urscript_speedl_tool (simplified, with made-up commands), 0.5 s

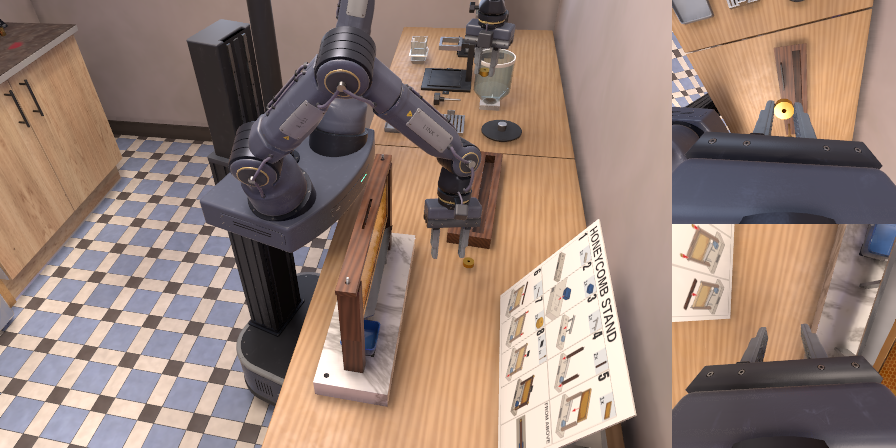R 192 829 827, -5 98 -21, -100 -6 -4, 48. L 348 644 1304, -1 100 0, 87 0 -49, 27. Base. Camera 981, -4 66 75, 100 6 0

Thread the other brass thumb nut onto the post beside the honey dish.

right: speedl(in_tool([-0.097, -0.078, 0.045, 0.07, -0.19, -0.12]), a=5)
right: rq_move(144)
left: speedl(in_tool([0.000, 0.000, 0.000, 0.00, 0.00, 0.00]), a=5)
left: rq_move(213)
set_base([0.000, 0.000, 0.000])
